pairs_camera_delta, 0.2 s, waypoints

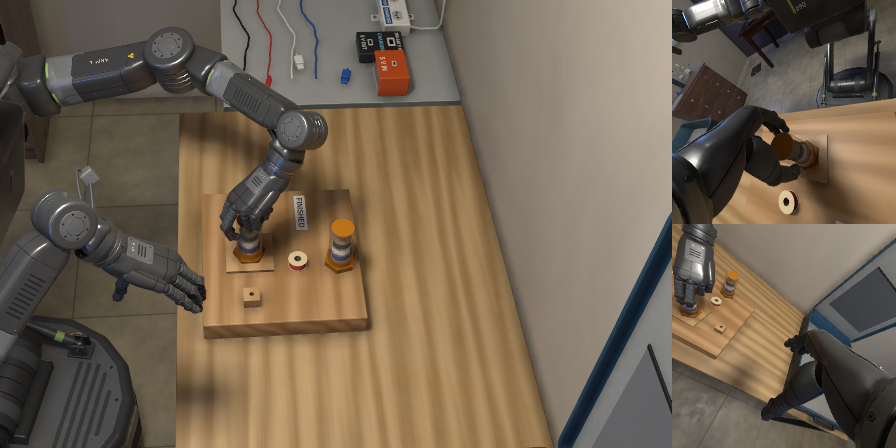R -267 105 1416, -5 64 76, 100 -2 9, 96, tips 15 -12 123, 21 106 124, 4 106 125, -13 107 122, -28 104 102. L -160 -1 1737, -5 64 77, 80 -44 41, 53, tips 16 -12 124, 24 -80 126, 6 -80 125, -10 -42 57, -22 -42 52. Camera 1467, 5 -65 -76

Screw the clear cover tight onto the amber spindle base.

R: position x=+0 y=+0 z=+0 | L: position x=-1 y=-2 z=-2 rotation rx=+2.6 ry=-32.3 rz=-38.7 grip=+3 thumb thumb_x=-1 thumb_y=+1 thumb_z=+0 index index_x=+0 index_y=-2 index_z=+0 middle middle_x=+0 middle_y=-2 middle_z=+0 ring ring_x=+0 ring_y=+1 ring_z=+6 little little_x=+1 little_y=+3 little_z=+8
